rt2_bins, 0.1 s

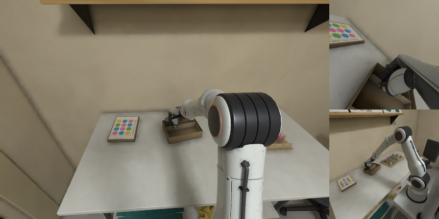R 721 58 43, 9 1 -100, 97 24 9, 0, tips 21 58 176, 34 77 177, 9 76 177, -15 61 79, -31 59 72. Base. Camera 29 152 699, 80 -4 -60, -5 -100 0

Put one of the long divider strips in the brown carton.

0 128 128 127 128 128 128 255 128 125 129 128 130 129 128 129 129 128 128 128 128 128 128 128 128 128
